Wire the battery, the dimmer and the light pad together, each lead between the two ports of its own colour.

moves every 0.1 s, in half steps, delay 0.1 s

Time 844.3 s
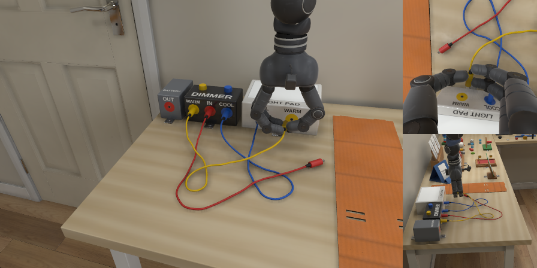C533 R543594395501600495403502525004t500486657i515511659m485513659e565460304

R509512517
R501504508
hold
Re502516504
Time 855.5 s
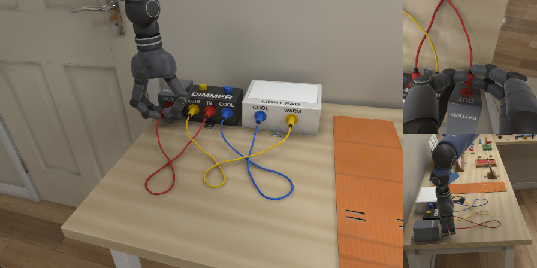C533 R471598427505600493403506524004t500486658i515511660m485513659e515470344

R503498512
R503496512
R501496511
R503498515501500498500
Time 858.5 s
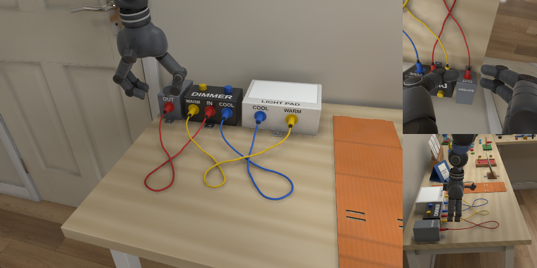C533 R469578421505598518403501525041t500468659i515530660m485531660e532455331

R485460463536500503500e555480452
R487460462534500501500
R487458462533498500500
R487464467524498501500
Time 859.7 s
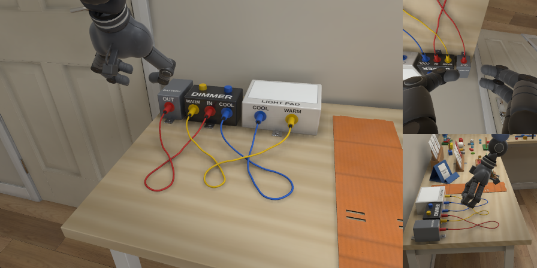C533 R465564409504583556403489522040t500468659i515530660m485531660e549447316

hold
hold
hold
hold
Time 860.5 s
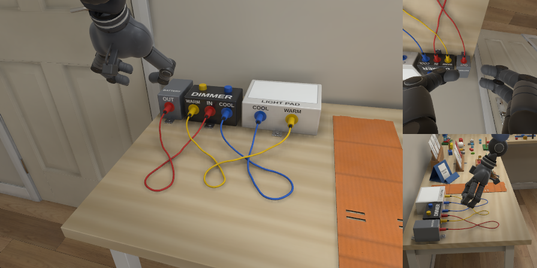C533 R465564409504583556403489522040t500468659i515530660m485531660e549447316

done
